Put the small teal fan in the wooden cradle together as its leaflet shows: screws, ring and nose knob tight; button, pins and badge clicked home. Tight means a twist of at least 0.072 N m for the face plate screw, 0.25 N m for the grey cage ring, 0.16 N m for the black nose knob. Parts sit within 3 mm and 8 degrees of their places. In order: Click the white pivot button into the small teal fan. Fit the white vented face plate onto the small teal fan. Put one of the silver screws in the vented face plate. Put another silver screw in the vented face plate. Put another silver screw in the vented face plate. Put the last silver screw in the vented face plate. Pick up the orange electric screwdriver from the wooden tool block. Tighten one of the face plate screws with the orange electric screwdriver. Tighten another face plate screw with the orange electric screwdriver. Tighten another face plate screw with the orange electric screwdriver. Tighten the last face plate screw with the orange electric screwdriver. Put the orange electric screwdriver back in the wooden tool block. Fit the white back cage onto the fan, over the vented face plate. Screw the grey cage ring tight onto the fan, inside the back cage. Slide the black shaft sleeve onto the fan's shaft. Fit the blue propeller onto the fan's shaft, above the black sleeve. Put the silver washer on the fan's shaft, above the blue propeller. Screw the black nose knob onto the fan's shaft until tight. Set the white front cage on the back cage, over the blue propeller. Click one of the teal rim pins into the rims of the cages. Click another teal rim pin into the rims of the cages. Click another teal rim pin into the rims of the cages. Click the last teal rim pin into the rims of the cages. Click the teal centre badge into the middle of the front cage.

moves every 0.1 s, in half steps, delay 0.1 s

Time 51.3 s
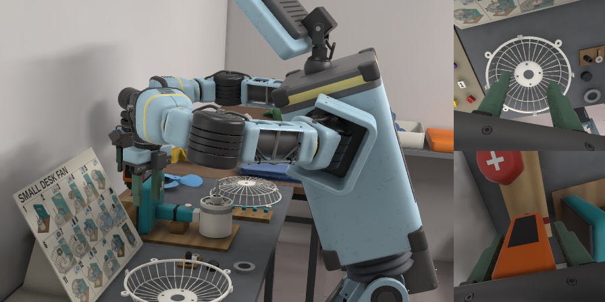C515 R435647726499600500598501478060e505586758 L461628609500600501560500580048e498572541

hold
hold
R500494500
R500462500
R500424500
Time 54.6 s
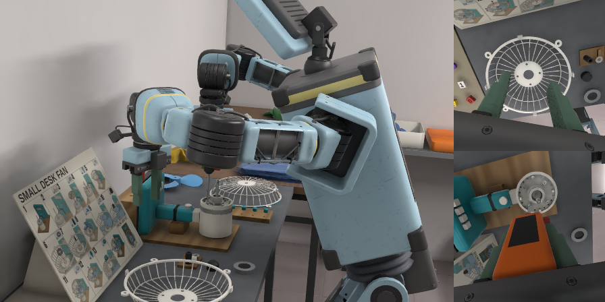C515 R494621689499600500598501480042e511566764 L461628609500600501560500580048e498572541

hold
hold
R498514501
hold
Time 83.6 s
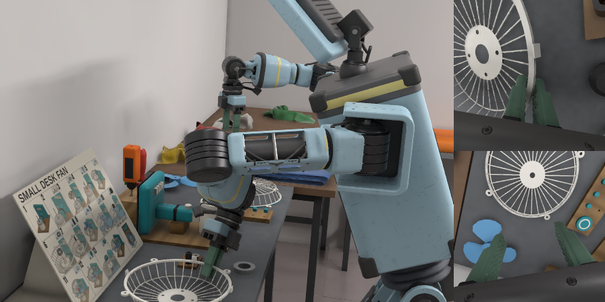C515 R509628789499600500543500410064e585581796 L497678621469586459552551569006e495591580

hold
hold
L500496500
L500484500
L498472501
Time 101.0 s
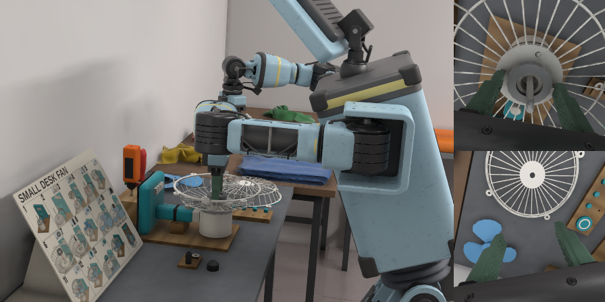C515 R509628789499600500543500410064e585580796 L501651694501600501500501400064e498587617

L500500500500382500500e500498500
L500500500500382500500
L500500500500382500500e501494502
L500500500500382500500
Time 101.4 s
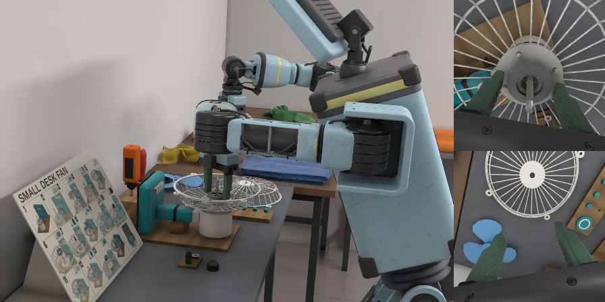C515 R509628789499600500543500410064e585581796 L501651694500600500577500437064e498587617

L500500500500382500500
L500500500502382499500e500498500
L500500500502382499500
L500500500500382500500
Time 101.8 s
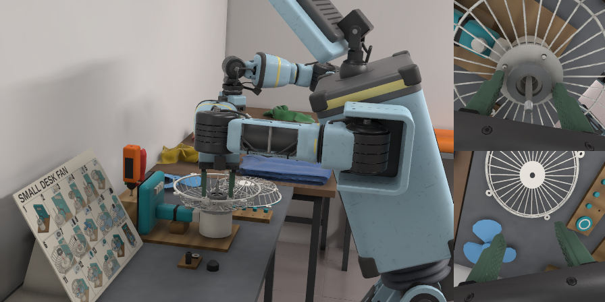C515 R509628789499600500543500410064e585580796 L501651694500600501598500520064e498587617

L500502500499382498500e501498502
L500500500500382500500
L500498500500382500500
L500500500500382500500e500496500
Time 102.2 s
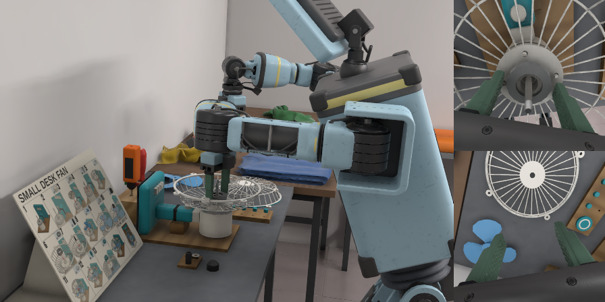C515 R509628789499600500543500410064e585580796 L501651694500600500546500589064e498586617

L498500501500382500500
L500500500500382500500
L500500500502390499500e499496498
L500500500500432500500
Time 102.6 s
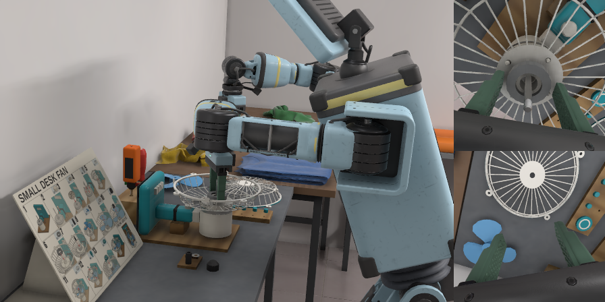C515 R509628789499600500543500410064e585580796 L501651694501600500460500592064e498586617

L500500500500474500500
hold
hold
L500500500500502500485
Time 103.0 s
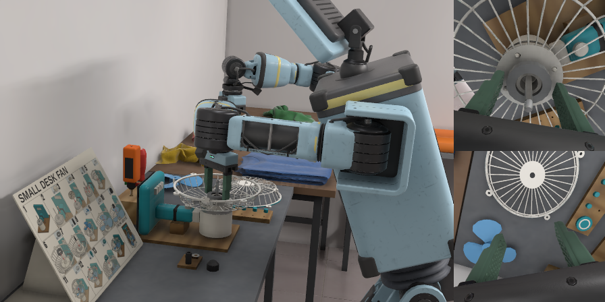C515 R509628789499600500543500410064e585580796 L501651694501600500434500575064e498586617

hold
hold
hold
L500500500500508500500
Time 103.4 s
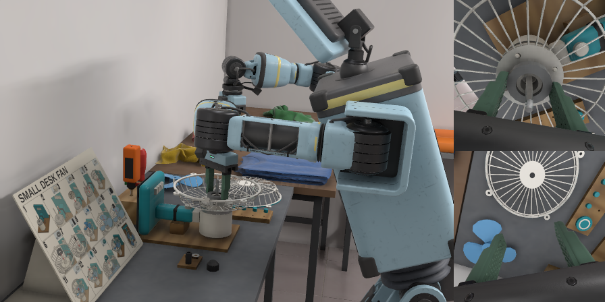C515 R509628789499600500543500410064e585580796 L501651694501600500434500576054e498586617

L500500500500550500494
L500502500500594500500
L500502500500614500500e500500500
L500502500500618500500
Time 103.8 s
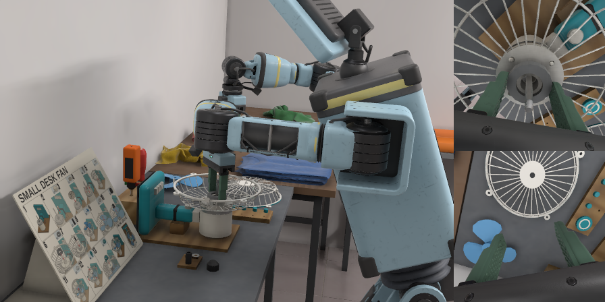C515 R509628789499600500543500410064e585580796 L501651694501600500465500594054e498586617

L500502500500618500500
L500502500500618500500e500502500
L500502500500620500500
L500502500500620500500
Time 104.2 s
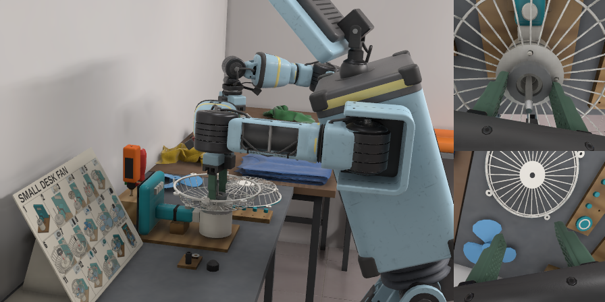C515 R509628789499600500543500410064e585580796 L501651694501600500551499586054e498587617

L500502500500618500500e500500500
L500502500500618500500
L500502500500620500500
L500502500500618500500e500502500
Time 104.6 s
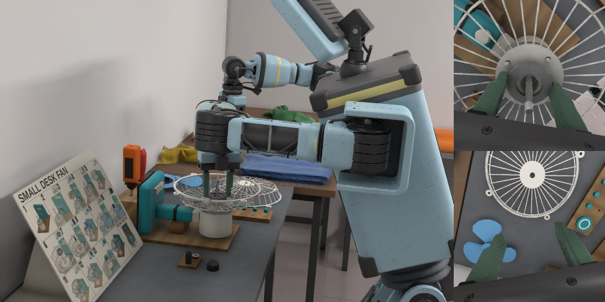C515 R509628789499600500543500410064e585580796 L501652694501600500599499515054e498587617

L500502500500618500500
L500502500500618500500
L500502500500620500500e500500500
L500502500500620500500
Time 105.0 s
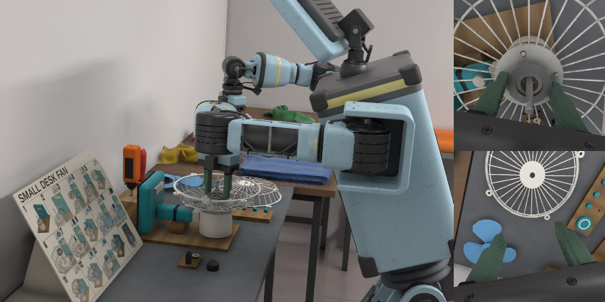C515 R509628789499600500543500410064e585580796 L501652694501600501574500433054e498588617

L500502500500618500500
L500502500500618500500e500500500
L500502500500618500500
L500500500500618500500
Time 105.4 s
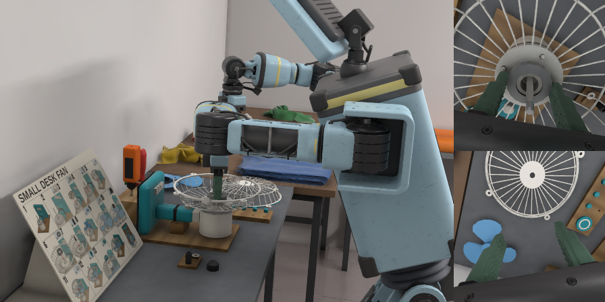C515 R509628789499600500543500410064e585580796 L501652694501600501494501400054e498588617

L500500500500620500500e500498500
L500500500500620500500
L500500500500620500500
L500500500500610500500e500500500
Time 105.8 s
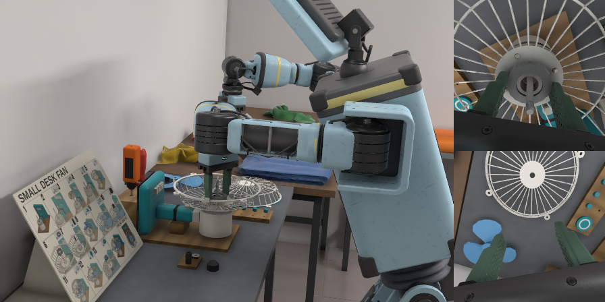C515 R509628789499600500543500410064e585580796 L501652694501600500418501442054e498588617

L500500500500570500500
hold
hold
hold
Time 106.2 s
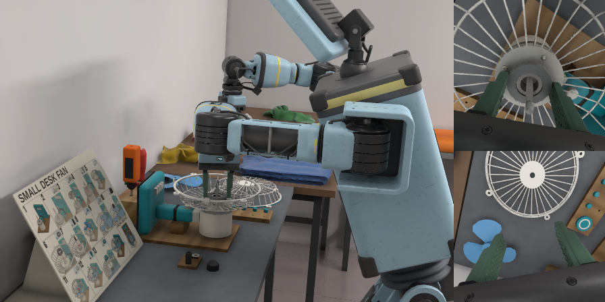C515 R509628789499600500543500410064e585580796 L501652694501600500400501491054e498588617

L500500500500500500510
hold
hold
hold
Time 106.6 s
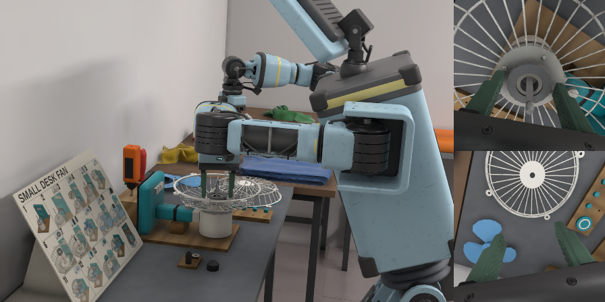C515 R509628789499600500543500410064e585580796 L501652694501600500400501492064e498588617

L500500500500474500500
L500500500500426500500
L500500500500392500500e500496500
L500500500500384500500
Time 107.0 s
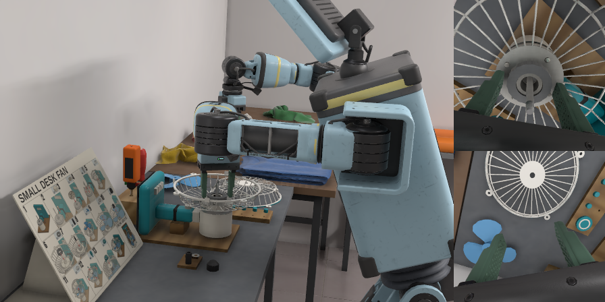C515 R509628789499600500543500410064e585580796 L501652694501600500406501467064e498588617

L501498502500382500500
L500500500500382500500e499498498
L498500501500382500500
L500500500500382500500e499496504
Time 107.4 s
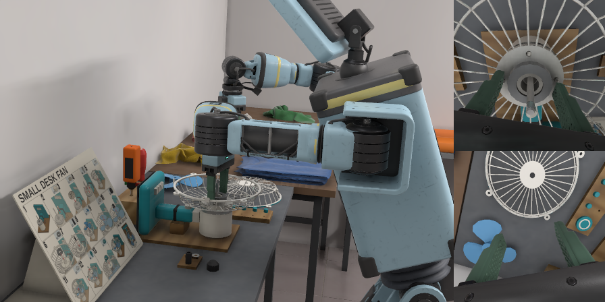C515 R509628789499600500543500410064e585580796 L501652694501600501466501406064e498588617

L500500500500382500500
L500500500500380500500
L500500500500380500500e501496502
L500500500500382500500
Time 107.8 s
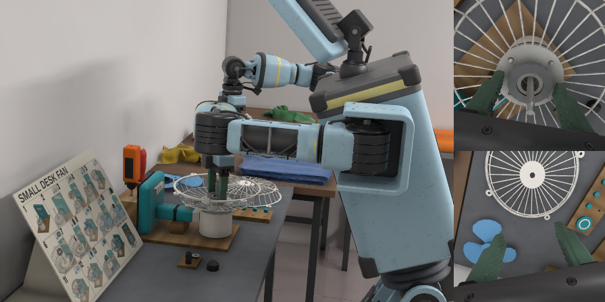C515 R509628789499600500543500410064e585581796 L501652694501600501552500414064e498588617

L500500500500382500500
L500500500499382498500e500498500
L500500500500382500500
L500500500500382500500
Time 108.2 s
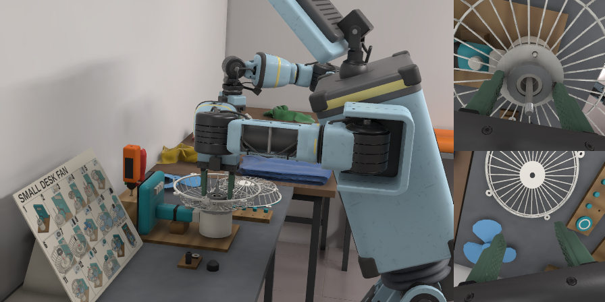C515 R509628789499600500543500410064e585581796 L501652694501600501599499486064e498587617

L502500499500382500500e500498500
L500500500500382500500
L500500500500382500500e500494500
L500500500502382499500
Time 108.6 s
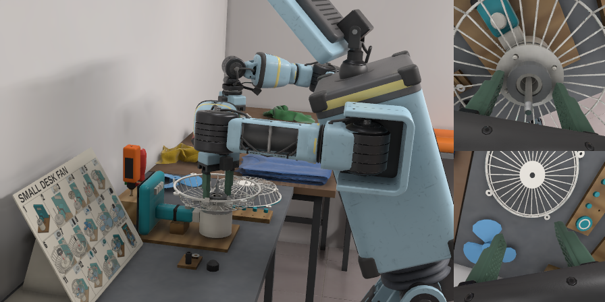C515 R509628789499600500543500410064e585581796 L501652694500600500573500568064e498587617

L500500500500382500500
L500500500500380500500e501498497
L500500500500408500500
L500500500500456500500
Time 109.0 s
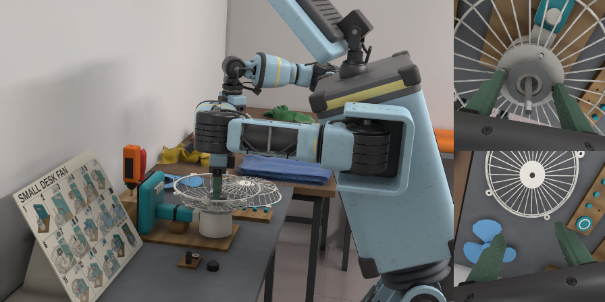C515 R509628789499600500543500410064e585581796 L501652694501600500493500600064e498587617

L500502500
hold
L500498500500500500500
hold
L500500500
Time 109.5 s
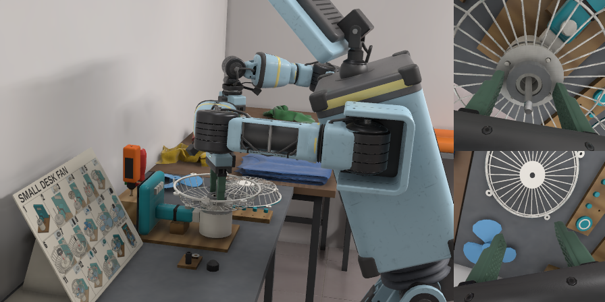C515 R509628789499600500543500410064e585580796 L501652694501600500473500596064e498587617

L500500500500500500485
hold
hold
hold
L498500501500526500500
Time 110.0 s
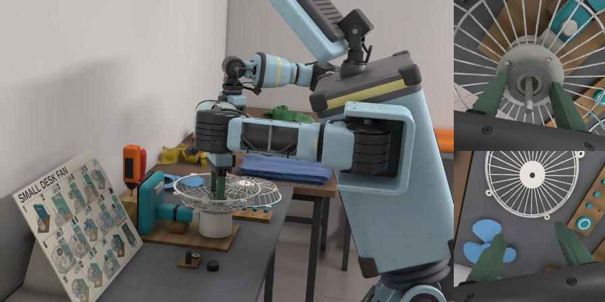C515 R509628789499600500543500410064e585580796 L501652694501600500473500596055e498587617

L500502500502574499493e499498498
L500502500502608499504
L500502500500618500500
L498502501500618500500e500502500
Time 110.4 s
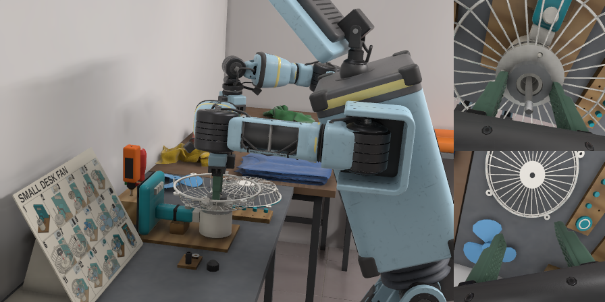C515 R509628789499600500543500410064e585580796 L501652694501600500520500598055e498586617

L498502501500618500500
L498502501500618500500
L500502500500618500500e499500498
L500502500500618500500
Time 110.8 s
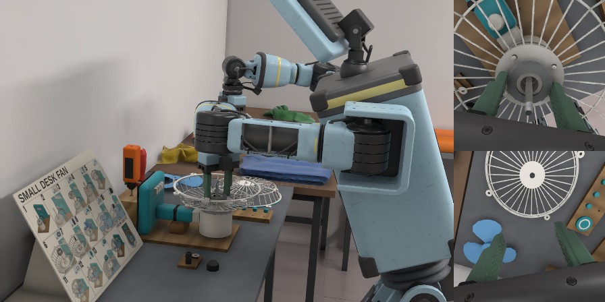C515 R509628789499600500543500410064e585580796 L501652694501600500589499546055e498587617

L500502500500620500500
L500502500500620500500e500500500
L500502500500618500500
L501502502500618500500
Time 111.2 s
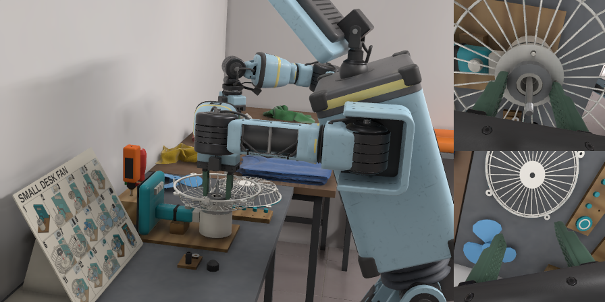C515 R509628789499600500543500410064e585580796 L501652694501600500592500460055e498587617

L500502500500620500500e500500500
L500502500500618500500
L500502500500618500500
L500502500500620500500e500500500
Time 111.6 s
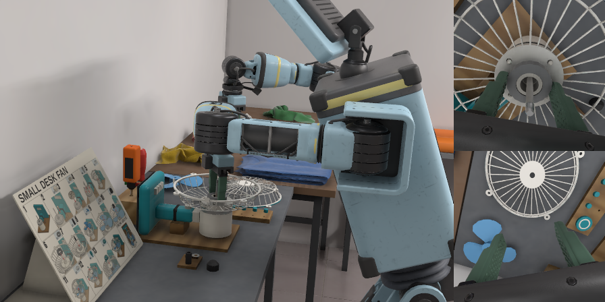C515 R509628789499600500543500410064e585580796 L501652694501600500527500404055e498588617

L500502500500620500500
L500502500500618500500
L500502500500618500500e500500500
L500502500500620500500
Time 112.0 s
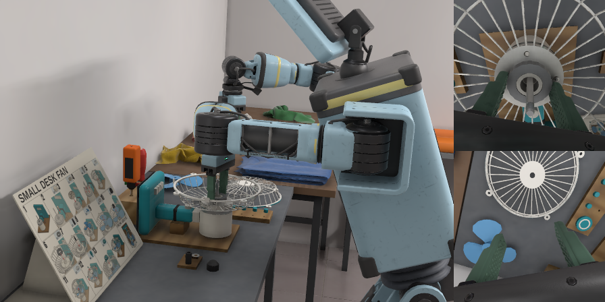C515 R509628789499600500543500410064e585580796 L501652694501600501442501418055e498588617

L500502500500618500500
L500502500500592500500
L500502500500546500500
hold
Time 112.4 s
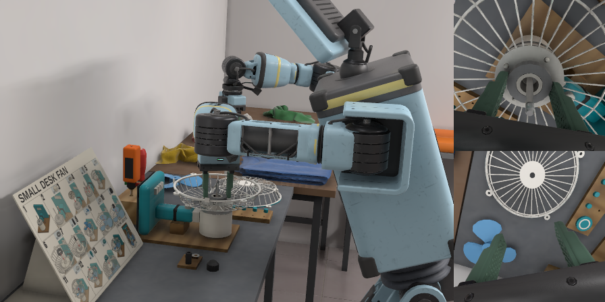C515 R509628789499600500543500410064e585580796 L501652694501600501401501486055e498589617

hold
L500500500500498500510
L500500500500498500509
hold
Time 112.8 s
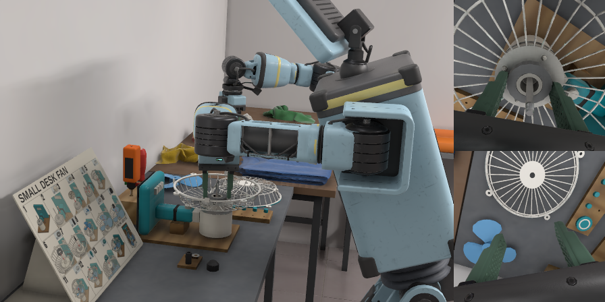C515 R509628789499600500543500410064e585580796 L501652694501600501400501492062e498589617

hold
L500500500500492500500e500492500
L500500500500454500500e500492500
L500500500500412500500
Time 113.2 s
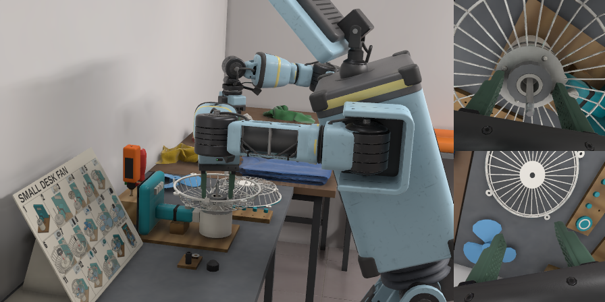C515 R509628789499600500543500410064e585580796 L501653694501600500401501489064e498588617

L500500500500392500500
L500500500500390500500e500498500
L500500500500390500500
L500500500500388500500
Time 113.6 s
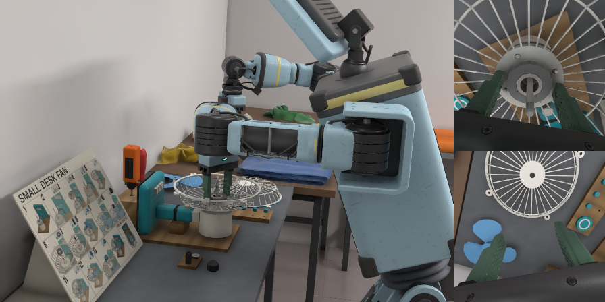C515 R509628789499600500543500410064e585580796 L501652694501600501434501425064e498588617

L500500500500388500500e500496500
L500500500500390500500
L500500500500388500500
L500502500500388500500e501498502
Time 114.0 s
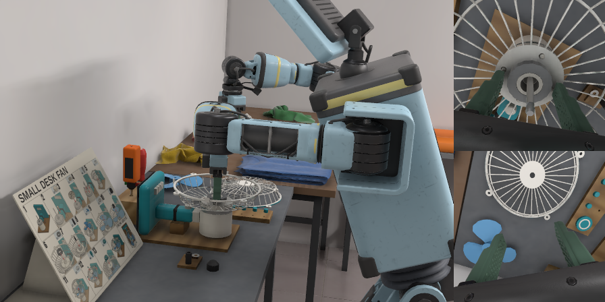C515 R509628789499600500543500410064e585580796 L501652694501600501511501401064e498588617

L500500500500388500500
L500498500500388500500
L500500500499388498500e500498500
L500500500500390500500
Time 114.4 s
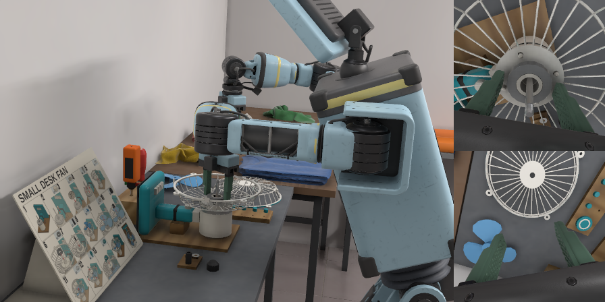C515 R509628789499600500543500410064e585580796 L501652694500600501581500442064e498588617

L500500500500390500500
L500500500500388500500e500498500
L500500500500388500500
L500500500500388500500e500496500
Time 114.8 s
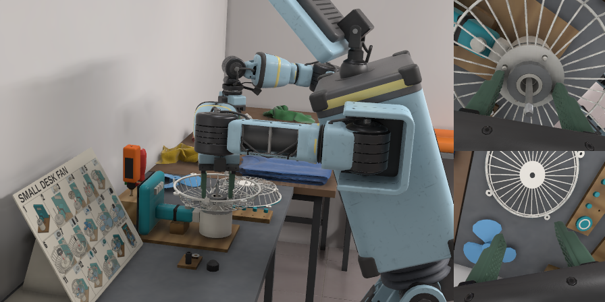C515 R509628789499600500543500410064e585580796 L501652694501600500598499522064e498588617

L500500500502390499500
L500500500502388499500
L500500500500388500500e500496500
L500500500500390500500
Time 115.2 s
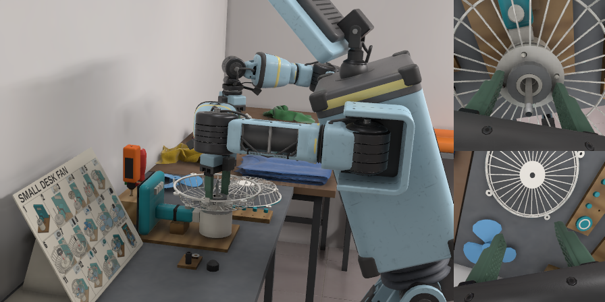C515 R509628789499600500543500410064e585580796 L501652694501600501549499587064e498588617

L500500500500390500500
L500500500500396500500e500496500
L500500500500434500500
hold
